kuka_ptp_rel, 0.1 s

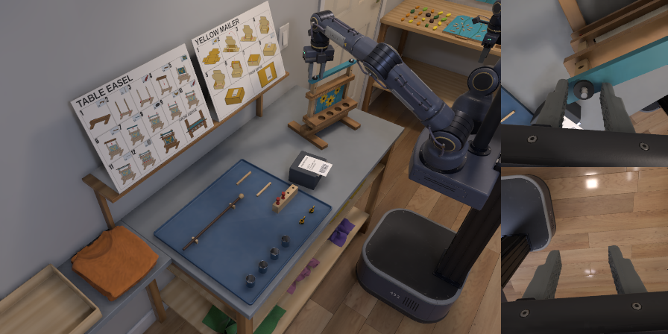R joints 2 -31 -44 118 -37 73 -36, 126 -475 283, 0 0 -100, 0 -100 0, 50. L joints 1 50 31 51 -42 92 -20, 607 162 315, 0 1 -100, -69 -73 0, 34. Torso joints 552. Base. Camera -62 1449 1159, 45 -58 -69, -79 -61 0

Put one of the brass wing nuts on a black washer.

L: PTP_REL {A1 -0.63, A2 -0.21, A3 -0.10, A4 -1.56, A5 0.12, A6 1.57, A7 -0.58}
L: GRIP(29.7)
